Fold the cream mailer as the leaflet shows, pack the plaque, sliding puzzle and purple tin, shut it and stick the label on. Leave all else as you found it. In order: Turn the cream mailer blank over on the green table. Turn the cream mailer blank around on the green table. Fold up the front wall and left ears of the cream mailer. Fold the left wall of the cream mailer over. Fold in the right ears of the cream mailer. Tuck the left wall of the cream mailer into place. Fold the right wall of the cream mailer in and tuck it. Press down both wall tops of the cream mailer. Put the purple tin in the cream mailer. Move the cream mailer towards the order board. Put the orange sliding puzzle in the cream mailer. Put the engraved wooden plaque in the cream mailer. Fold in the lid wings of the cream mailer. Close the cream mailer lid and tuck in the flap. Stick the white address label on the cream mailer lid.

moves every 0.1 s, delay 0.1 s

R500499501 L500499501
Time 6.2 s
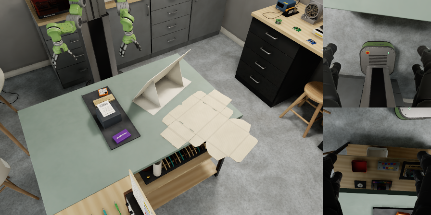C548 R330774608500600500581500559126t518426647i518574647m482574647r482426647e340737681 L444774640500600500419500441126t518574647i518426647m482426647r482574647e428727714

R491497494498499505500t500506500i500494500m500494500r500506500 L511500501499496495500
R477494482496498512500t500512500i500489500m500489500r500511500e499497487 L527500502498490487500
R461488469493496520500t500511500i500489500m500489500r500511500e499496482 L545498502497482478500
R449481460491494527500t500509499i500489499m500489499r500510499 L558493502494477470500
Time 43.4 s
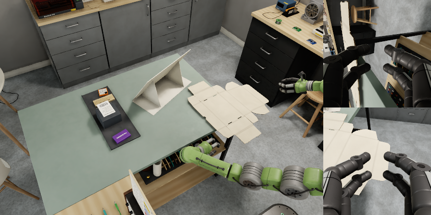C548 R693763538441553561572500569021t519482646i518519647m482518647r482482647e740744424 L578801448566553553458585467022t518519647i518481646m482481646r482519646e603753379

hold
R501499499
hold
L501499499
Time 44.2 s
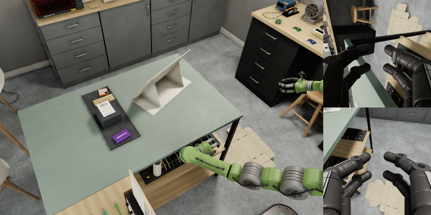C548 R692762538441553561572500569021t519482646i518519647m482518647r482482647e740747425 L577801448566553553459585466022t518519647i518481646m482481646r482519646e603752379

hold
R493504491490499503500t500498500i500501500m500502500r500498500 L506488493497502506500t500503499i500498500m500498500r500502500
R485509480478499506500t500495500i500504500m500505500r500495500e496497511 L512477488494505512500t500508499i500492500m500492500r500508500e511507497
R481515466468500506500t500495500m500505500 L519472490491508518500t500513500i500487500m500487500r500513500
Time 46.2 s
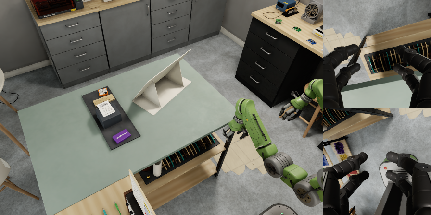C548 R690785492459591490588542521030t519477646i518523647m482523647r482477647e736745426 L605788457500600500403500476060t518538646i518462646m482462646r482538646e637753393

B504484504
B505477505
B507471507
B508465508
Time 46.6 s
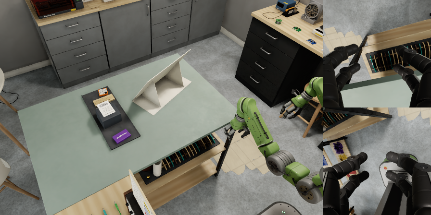C548 R694785497460591490588542522030t519477646i518523647m482523647r482477647e740745430 L609788461500600500403500475060t518538646i518462646m482462646r482538646e641753396

B510460509
L501499499 B511455510
B512450512
B513445513
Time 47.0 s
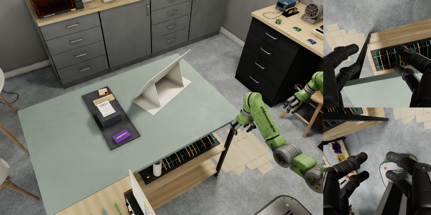C548 R703785509460591489588542524030t519477646i518523647m482523647r482477647e750745442 L619787470500600500404500472060t518538646i518462646m482462646r482538646e652753406

B514442514
B515439514
B515436515
B516433516
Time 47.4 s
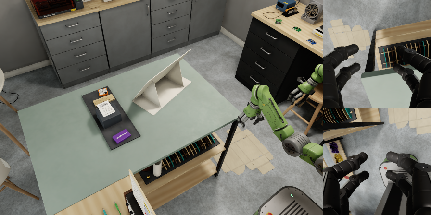C548 R715785526460591487586542528030t519477646i518523647m482523647r482477647e764745461 L633787484500600500405500469060t518538646i518462646m482462646r482538646e668753421

B517432516
B517431516
B517431516
B517432516
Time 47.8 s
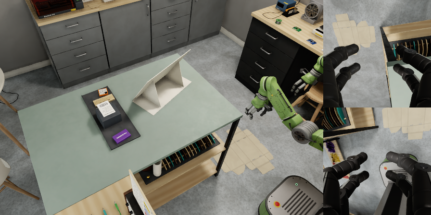C548 R728785547461591485585542532030t519477646i518523647m482523647r482477647e780745484 L648788501500600500407500464060t518538646i518462646m482462646r482538646e686753439

B516433516
B515435515
B515437515
B515440514
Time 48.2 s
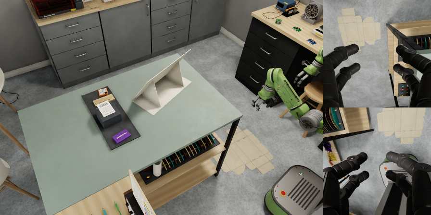C548 R740785568461591483583542536030t519477646i518523647m482523647r482477647e795745507 L662787519500600500408500460060t518538646i518462646m482462646r482538646e703753458

B514443514
B513448512
B511452511
B510457510
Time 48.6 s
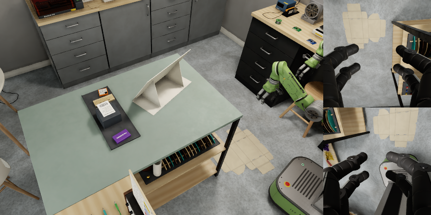C548 R749785586462591482582542539030t519477646i518523647m482523647r482477647e806745528 L673787534500600500410500456060t518538646i518462646m482462646r482538646e716753475

B509463509
B508469507
B506475506
B504481505
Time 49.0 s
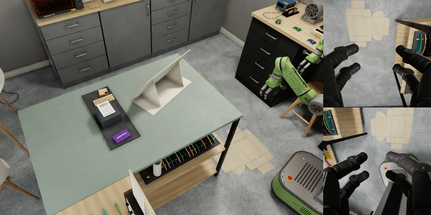C548 R755785597463591481581542541030t519477646i518523647m482523647r482477647e814745542 L680787543500600500411500454060t518538646i518462646m482462646r482538646e725753486

B503488503
B501494501
hold
hold
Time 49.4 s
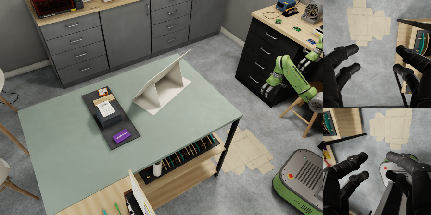C548 R756785601463591480581542541030t519477646i518523647m482523647r482477647e817745547 L682787546500600500411500454060t518538646i518462646m482462646r482538646e728753491

hold
hold
hold
hold
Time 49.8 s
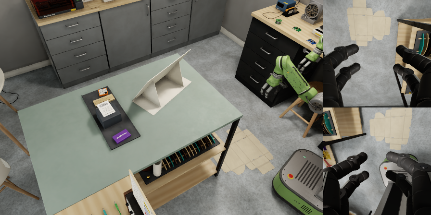C548 R756785600463591481581542541030t519477646i518523647m482523647r482477647e817745547 L682788545500600500411500454060t518538646i518462646m482462646r482538646e728753491

hold
hold
hold
R500501499 L500501499
R500504499e499504501 L501504499e499504501
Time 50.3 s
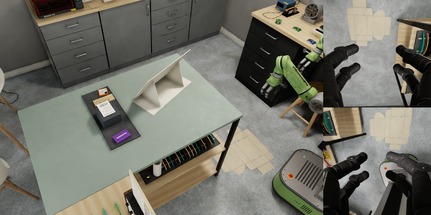C548 R756785600463591481581542541030t519477646i518523647m482523647r482477647e817745547 L682788546500600500411500454060t518538646i518462646m482462646r482538646e728753491

R501508499e499509501 L501507499e499508501
R501511499e499513501 L501511499e499512501
R501515499e499516501 L500515499e499516501
R500518499e499518501 L500518499e499519501
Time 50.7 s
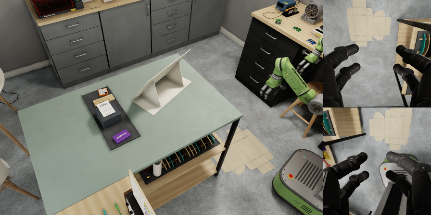C548 R756789600463591481581542541030t519477646i518523647m482523647r482477647e817748547 L682792546500600500411500454060t518538646i518462646m482462646r482538646e728756491

R500522499e499521501 L500521499e499522501
R501524499e499523501 L501524499e499524501
R501526499e500525501 L501527499e500526500
R501525499e499525501 L501525499e500525501
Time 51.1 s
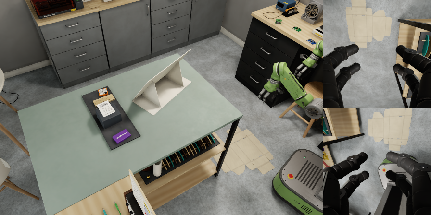C548 R756799600463591481581542542030t519477646i518523647m482523647r482477647e817757547 L682801546500600500411500453060t518538646i518462646m482462646r482538646e728765491

R500523499e499524501 L501523499e499524501
R500522499e499523501 L500522500e499524501
R500522499e499523501 L500522499e499523501
R501522500e499523501 L500521499e499522501
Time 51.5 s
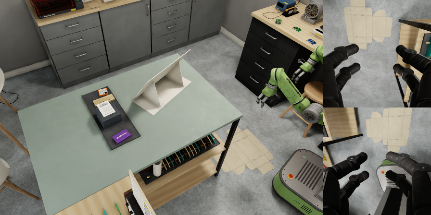C548 R756809600463591481581542541030t519477646i518523647m482523647r482477647e817767547 L682812546500600500411500454060t518538646i518462646m482462646r482538646e728776491

R501522500e499523501 L501522499e500522500
R501522499e499523501 L501523499e500523501
R500522499e499523501 L501523499e499524501
R500523499e499523501 L500523499e499524501
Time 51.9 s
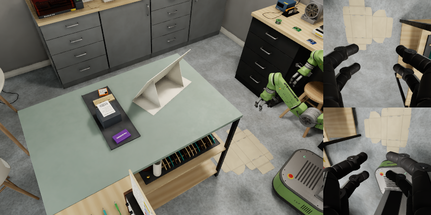C548 R756819600463591481581542541030t519477646i518523647m482523647r482477647e817777547 L682822546500600500411500454060t518538646i518462646m482462646r482538646e728785491

R500522499e499522501 L500521500e499522501
R501520499e499521501 L501520499e499521501
R501519499e499521501 L501519499e500520501
R501519499e499521501 L501519499e499520501
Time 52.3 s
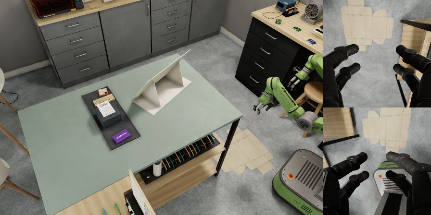C548 R756828600463591481581542541030t519477646i518523647m482523647r482477647e817786547 L682831546500600500411500454060t518538646i518462646m482462646r482538646e728795491

R500521499e499521501 L501521499e499521501
R500521499e499521501 L500521499e499522501
R500520499e499521501 L500520499e499521501
R501520500e499521501 L500520500e499521501
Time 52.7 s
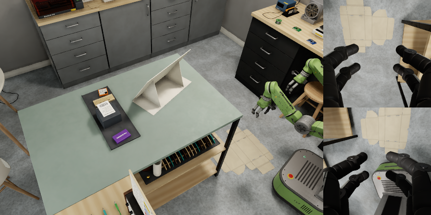C548 R756837600463591481581542541030t519477646i518523647m482523647r482477647e817795547 L682840546500600500411500454060t518538646i518462646m482462646r482538646e728803491

R501520500e499521501 L501520499e500521501
R500521499e499521501 L501521499e500521500
R500520499e499521501 L501520499e500520500
R500519499e499520501 L500519499e499520501
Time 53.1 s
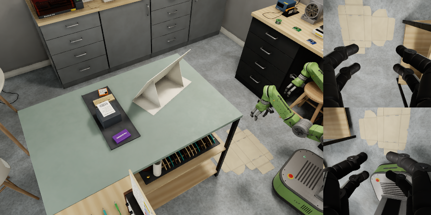C548 R756846600463591481581542541030t519477646i518523647m482523647r482477647e817804547 L682849546500600500411500454060t518538646i518462646m482462646r482538646e728812491

R501518500e500520501 L500518499e499520501
R501519499e500520501 L500519500e499520501
R501519499e500520501 L501519500e500520501
R500520499e499520501 L501520499e500520501
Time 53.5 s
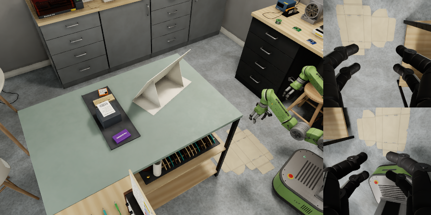C548 R756854600463591481581542541030t519477646i518523647m482523647r482477647e817813547 L682857546500600500411500454060t518538646i518462646m482462646r482538646e728821491

R500519500e499520501 L501519499e500520500
R500518499e499519501 L500518499e499519501
R500518499e500519501 L500518500e499519501
R501520499e500520500 L500519499e499520501
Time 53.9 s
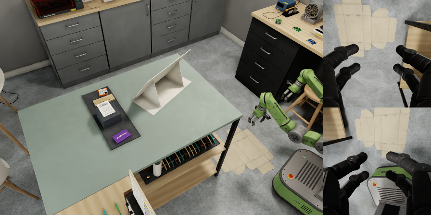C548 R756862600463591481581542541030t519477646i518523647m482523647r482477647e817821547 L682865546500600500411500454060t518538646i518462646m482462646r482538646e728829491

R501519500e500520501 L501519499e500520500
R500517500e499518501 L501517499e500518501
R500513499e499516501 L501514500e499515501
R500510499e499514501 L500510500e499512502
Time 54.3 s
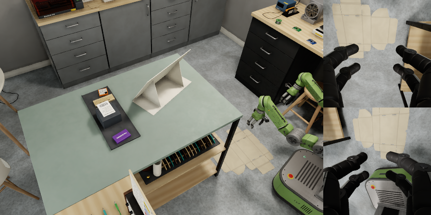C548 R756870600463591481581542541030t519477646i518523647m482523647r482477647e817829547 L682873546500600500411500454060t518538646i518462646m482462646r482538646e728837491

R501506499e499509501 L500506499e499508501
hold
hold
R500500499e499501501 Le500501500
Re499500501
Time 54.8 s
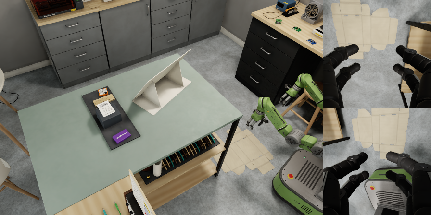C548 R756872600463591481581542541030t519477646i518523647m482523647r482477647e817833547 L682875546500600500411500454060t518538646i518462646m482462646r482538646e728840491

Re499500501 Le500501500
hold
hold
hold
R500502500 L500501500
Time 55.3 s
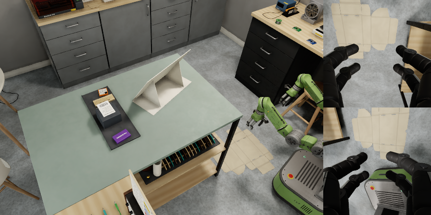C548 R756873600463591481581542541030t519477646i518523647m482523647r482477647e816833547 L682875546500600500411500454060t518538646i518462646m482462646r482538646e728840491

R500505500e499506501 L500505500e500504500
R501509500e500510501 L500509499e500509500
R501513499e500514500 L501514499e500514500
R500517499e500517500 L501516499e500517500
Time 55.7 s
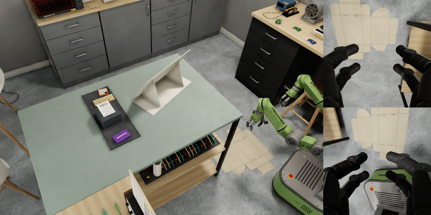C548 R756876600463591481581542541030t519477646i518523647m482523647r482477647e816835547 L682878545500600500411500453060t518538646i518462646m482462646r482538646e728842491

R500520499e500519500 L501520500e500520500
R500523499e500521500 L500523500e500523500
R501524500e500523500 L500524499e500524500
R500523500e500523501 L500522499e500523500
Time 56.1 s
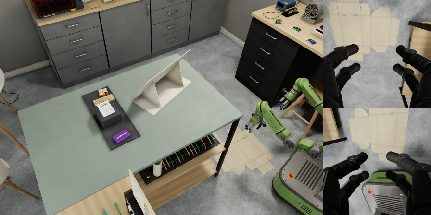C548 R756885600463591481581542542030t519477646i518523647m482523647r482477647e817843547 L682887546500600500411500454060t518538646i518462646m482462646r482538646e728850491

R500522500e500523501 L500522499e500523500
R500522499e500523500 L500523500e500523501
R501522499e500523500 L501522499e500523501
R501521499e500523501 L501521500e500523501
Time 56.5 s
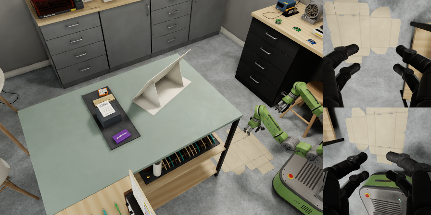C548 R756895600463591481581542541030t519477646i518523647m482523647r482477647e817852547 L682897546500600500411500453060t518538646i518462646m482462646r482538646e728860491

R500521500e499523501 L500521500e500523501
R500522500e499523501 L500522499e499523501
R500523500e500523501 L500522499e500523500
R500523499e500523500 L500523499e500523500
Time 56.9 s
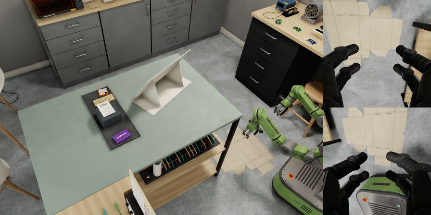C548 R756904600463591481581542541030t519477646i518523647m482523647r482477647e817862547 L682906546500600500411500454060t518538646i518462646m482462646r482538646e728870491

R500521499e500522500 L500522500e500522500
R501520499e500521501 L501520500e500521500
R501519500e500521501 L501519500e500521501
R500521500e500522501 L500521499e500522500
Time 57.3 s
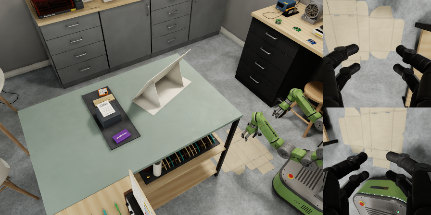C548 R756913600463591481581542541030t519477646i518523647m482523647r482477647e817871547 L682915546500600500411500454060t518538646i518462646m482462646r482538646e728879491

R500521500e499522501 L500521499e499522500
R500522499e500522500 L500522499e500522500
R500520499e500521500 L500520500e500521501
R500519499e500521501 L501520500e500521501
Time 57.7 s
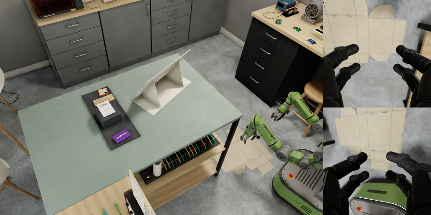C548 R756922600463591481581542541030t519477646i518523647m482523647r482477647e817880547 L682925545500600500411500454060t518538646i518462646m482462646r482538646e728888491

R500520500e500521501 L501520500e500521501
R500520500e500521501 L500520499e500521500
R501520500e500521501 L500520499e499521500
R501520500e500521500 L500520500e500521500
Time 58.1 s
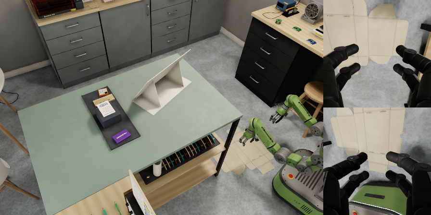C548 R756931600463591481581542541030t519477646i518523647m482523647r482477647e816889547 L682933545500600500411500454060t518538646i518462646m482462646r482538646e728897491

R500521499e500521500 L500520500e500521501
R500520499e500521500 L500519500e500520501
R500520500e500521501 L500520500e500521500
R500520500e500521501 L500520499e500521500
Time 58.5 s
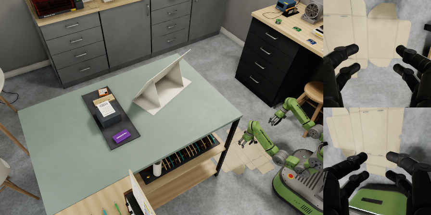C548 R756940600463591481581542541030t519477646i518523647m482523647r482477647e817898547 L682942546500600500411500454060t518538646i518462646m482462646r482538646e728905491

R500520500e500521500 L501520499e500521500
R500519499e500520500 L501519500e500521500
R500520500e500520500 L500520500e500521501
R500519500e500520501 L500519500e499520500
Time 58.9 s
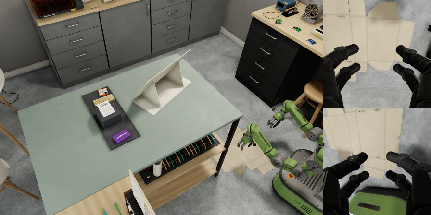C548 R756948600463591481581542541030t519477646i518523647m482523647r482477647e817906547 L682951546500600500411500454060t518538646i518462646m482462646r482538646e728914491

R501515500e500519501 L500516499e499517500
R501511499e499516501 L500511499e499514501
R500508499e499511501 L500507499e499510501
L500504500e500504500
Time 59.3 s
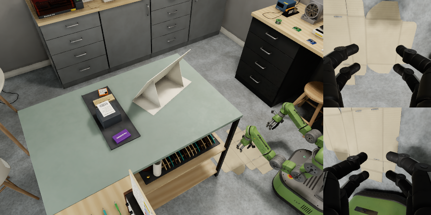C548 R756955600463591481581542541030t519477646i518523647m482523647r482477647e816914547 L682957545500600500411500454060t518538646i518462646m482462646r482538646e728921491

Re499501501 L500501500e500501501
R500500500
L501500500
hold
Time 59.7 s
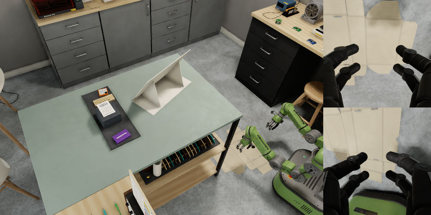C548 R756955600463591481581542541030t519477646i518523647m482523647r482477647e816915547 L682957546500600500411500454060t518538646i518462646m482462646r482538646e728922491

Rt500499500i500501500m500501500r500499500
R499508499501500499500t500494500i500507500m500506500r500494500 L500510500
R497520498502500497500t500488500i500512500m500512500r500488500 L500524500e503513498
R495534497503500494500t500486500i500514500m500514500r500486500e498508498 L500539500e505517494
R493543497504500493500e495517497 L500549500e504510496
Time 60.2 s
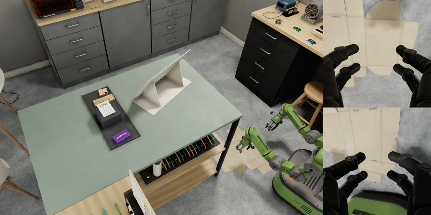C548 R756959600465592482582540542041t519471647i518528647m482528647r482472647e816917546 L682962546500600500411500453060t518538646i518462646m482462646r482538646e729925490

R492547497505500492500 L500555500
R492549496505500492500t500499500 L501557500
R492549496505500493500 L501557500
R492549496505500493500 L500556500
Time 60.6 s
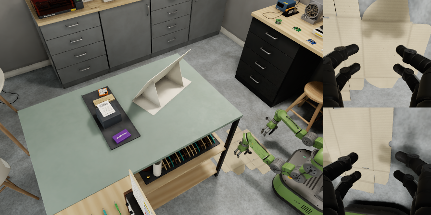C548 R753978599475596486585528544060t519462647i518538647m482538647r482462647e813924546 L682984546500600499411500454060t518538646i518462646m482462646r482538646e731931488

R492549497505500493500 L500550500
R492549497505500493500 L500542500
R494544497504500496500 L500531500
R497535498 L501524500
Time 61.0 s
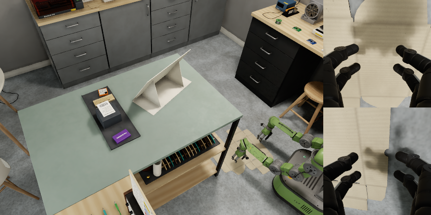C548 R750999598486599492588516545060t519462647i518538647m482538647r482462647e809929546 L682999546500600499411500454060t518538646i518462646m482462646r482538646e731935488

R499522499501500500500 L501517500501501500500
L500513500
R500501500 L500507500
L501506499500499500500
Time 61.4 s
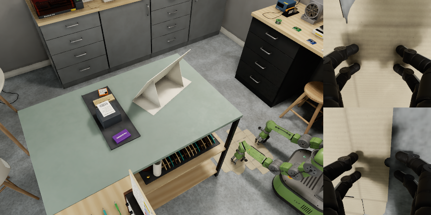C548 R749999597488599493588514546060t519462647i518538647m482538647r482462647e808932546 L682999546500600500411500455060t518538646i518462646m482462646r482538646e730935488

Lr500501501
Li500500501m500501501
hold
R499503498 Li500501501
R497508497500501500500
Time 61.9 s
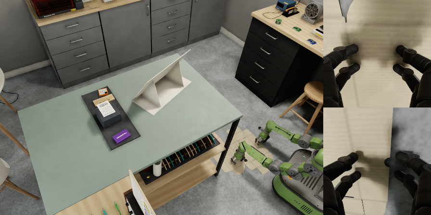C548 R749999597488599494588514546060t519462647i518538647m482538647r482462647e808932546 L681999546500600501411500454060t518538646i518462646m482461646r482537646e730935488

R496509496 Li500501501
R495505496 Lm500501501r500502502
R494501496
R494502496i500498500
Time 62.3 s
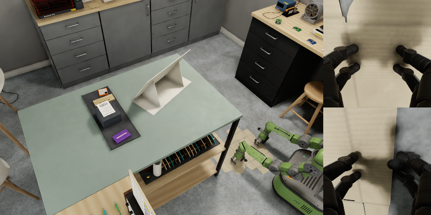C548 R747999596488599494588514545062t519462647i518540647m482538647r482462647e807932546 L682999546500600501411500454060t518538646i518462646m482462647r482537646e730935488

R497501497499500502500i500496500 Li500501501
R499500499497500505500i500495500
R501499500495500508500i500495500 Lr500503501
R502498500494500510500i500496500m500498500 Lm500502500
